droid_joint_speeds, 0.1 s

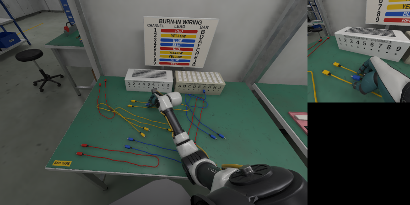R joints 21 13 91 24 -60 37, 601 -256 835, 26 53 -81, 90 -44 0, 13, tips 16 27 125, 15 67 125, 6 43 74, -10 41 66, -22 39 59. Torso joints 334. Base. Head -25 44. Camera 87 -38 1435, 62 -30 -73, -42 -91 2

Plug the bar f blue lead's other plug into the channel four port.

[0.01, 0.00, 0.02, 0.00, -0.03, 0.01, 0.96, 0.010, 0.050, -0.020, 0.010, -0.050, -0.020, 0.004, 0.003, -0.015, 0.001, 0.003, -0.011, 0.007, 0.010, -0.012, 0.000, 0.000, 0.000, 0.00, 0.00, 0.00]
